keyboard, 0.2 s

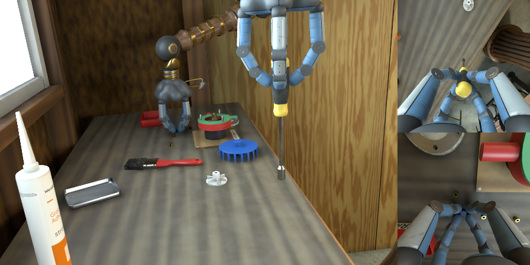R -117 419 1307, 0 100 0, -65 0 -76, 21, tips 0 -20 177, 20 0 177, 0 20 177, -20 -1 177. L 130 133 653, 0 100 0, 21 0 98, 26, tips 0 23 177, 22 0 178, 1 -23 178, -21 0 178. Base. Camera 1383, -3 32 95, 100 9 0

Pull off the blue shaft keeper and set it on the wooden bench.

R> z5 thumb 0 -1 1 index 1 0 1 middle 0 1 1 ring -1 1 1 L> x15
